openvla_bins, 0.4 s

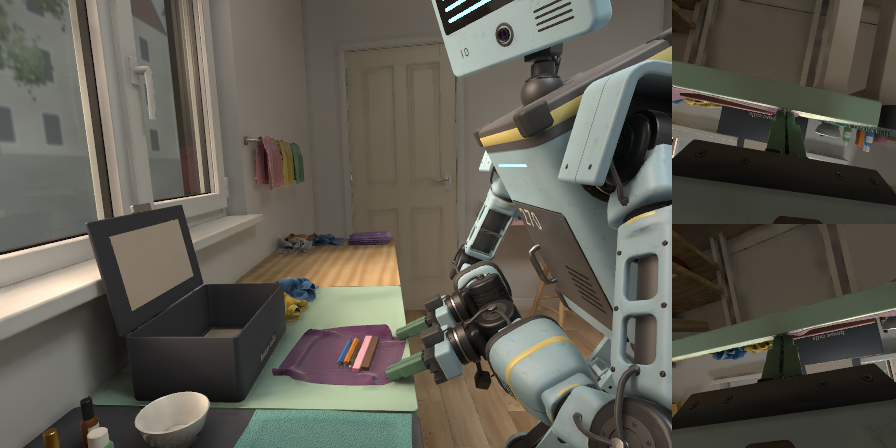R 149 245 900, -84 47 27, -23 14 -96, 2. L 106 271 734, -84 46 28, -24 14 -96, 1. Base. Camera 389, -5 -99 -14

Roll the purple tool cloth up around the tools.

126 123 128 125 131 109 0 127 122 128 123 131 108 0 128 128 128
